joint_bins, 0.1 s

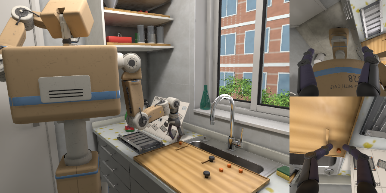R joints 0 0 60 107 11 -99 -99, 174 -564 75, 8 -9 -99, 88 47 3, 25, tips 0 -21 146, 0 20 146. L joints 147 -6 -103 89 -70 57 -81, 284 14 504, 0 0 -100, 0 -100 0, 126, tips 0 75 146, 0 -74 147. Torso joints 660. Base. Camera -926 -156 552, 97 -19 -17, -20 -98 -4

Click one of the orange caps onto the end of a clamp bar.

133 129 138 125 122 129 109 52 128 128 128 128 128 128 128 128 128 128 128 128 128 255 128 128 128 128 128 128 128 128 128 128
